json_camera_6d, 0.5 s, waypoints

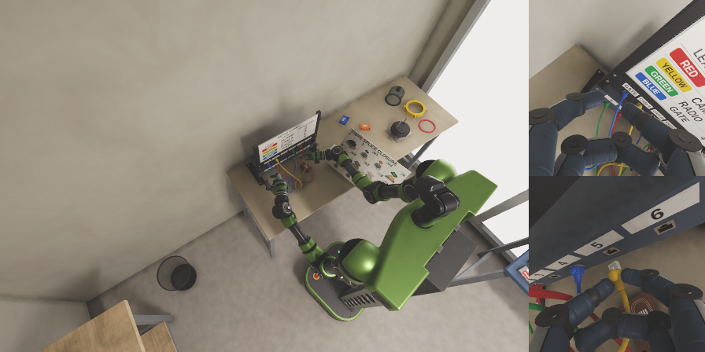R 255 -121 1873, -61 3 79, 78 -13 61, 0, tips 0 -11 146, 12 12 145, -12 -22 98. L 37 16 1556, -37 -41 83, 49 -85 -20, 0, tips 0 13 146, 12 -21 146, -12 22 97. Base. Camera 2552, -5 -44 -89
{"right": {"position": [0.255, -0.121, 1.873], "rotation": [-0.117, -0.991, -0.057, 0.780, -0.128, 0.612], "gripper": 0.000, "thumb": [0.000, -0.011, 0.146], "index": [0.012, 0.012, 0.145], "middle": [-0.012, -0.022, 0.098]}, "left": {"position": [0.037, 0.016, 1.556], "rotation": [-0.790, -0.331, -0.515, 0.487, -0.851, -0.199], "gripper": 0.000, "thumb": [0.000, 0.013, 0.146], "index": [0.012, -0.021, 0.146], "middle": [-0.012, 0.022, 0.097]}, "base": [0.000, 0.000, 0.000]}

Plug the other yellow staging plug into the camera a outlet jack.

{"right": {"position": [0.248, -0.129, 1.876], "rotation": [-0.135, -0.989, -0.054, 0.787, -0.140, 0.601], "gripper": 0.000, "thumb": [0.000, 0.000, 0.142], "index": [0.012, -0.006, 0.136], "middle": [-0.012, -0.022, 0.097]}, "left": {"position": [0.036, 0.017, 1.556], "rotation": [-0.790, -0.331, -0.515, 0.487, -0.851, -0.199], "gripper": 0.000, "thumb": [0.000, 0.013, 0.146], "index": [0.012, -0.022, 0.146], "middle": [-0.012, 0.022, 0.097]}, "base": [0.000, 0.000, 0.000]}
